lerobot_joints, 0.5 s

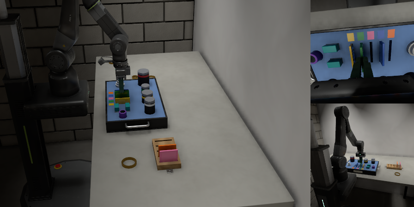R joints 12 24 119 -1 37 -11, 343 -129 118, -1 0 -100, 0 100 0, 5. Torso joints 485. Base. Camera 314 -1698 903, 11 87 -49, 99 -13 -1
{"j1.pos": 12.1, "j2.pos": 23.8, "j3.pos": 119.3, "j4.pos": -0.6, "j5.pos": 37.1, "j6.pos": -11.5, "grip.pos": 5, "t1.pos": 485.4, "forward.pos": 0.0, "left.pos": 0.0, "turn_left.pos": 0.0}

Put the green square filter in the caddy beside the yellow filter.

{"j1.pos": 12.2, "j2.pos": 27.7, "j3.pos": 120.3, "j4.pos": -0.7, "j5.pos": 32.2, "j6.pos": -11.5, "grip.pos": 0, "t1.pos": 485.4, "forward.pos": 0.0, "left.pos": -0.1, "turn_left.pos": 0.0}
